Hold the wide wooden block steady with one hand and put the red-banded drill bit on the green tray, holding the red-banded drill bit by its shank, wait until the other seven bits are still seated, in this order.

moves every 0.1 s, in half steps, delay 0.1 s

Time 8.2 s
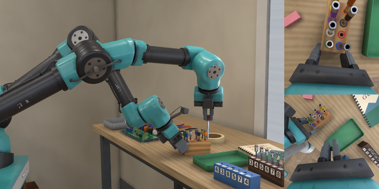C508 R558573583508593535597501475009 L536605609555582516528500404056

R516550456481530505500
R514558466482530507500
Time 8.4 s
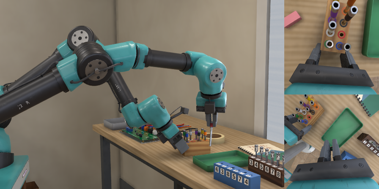C508 R560578578510596527593501464009 L536605609555582516528500404056

R510558474482530507500
R507556484485526507500
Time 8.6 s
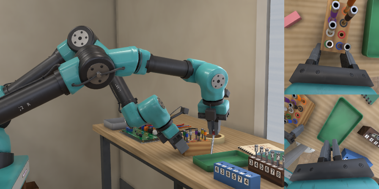C508 R561585575510598520588500453009 L536605609555582516528500404056

R505550493489520506500
R507546505493510503500
